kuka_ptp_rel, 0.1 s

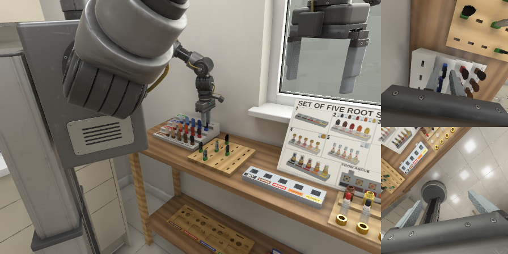R joints -30 140 51 117 -75 40 157, 431 -324 471, 0 0 -100, 0 -100 0, 110. L joints 93 42 -125 88 -57 3 -106, 537 381 97, 0 0 -100, -88 -47 0, 25. Torso joints 825. Base. Camera 54 -639 584, 33 85 -41, 92 -38 -6

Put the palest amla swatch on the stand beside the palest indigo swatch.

R: PTP_REL {A1 -0.06, A2 0.03, A3 -0.04, A4 -0.11, A5 0.01, A6 -0.01, A7 -0.08}
L: PTP_REL {A1 0.41, A2 0.02, A3 1.37, A4 1.40, A5 -1.55, A6 -0.42, A7 6.08}
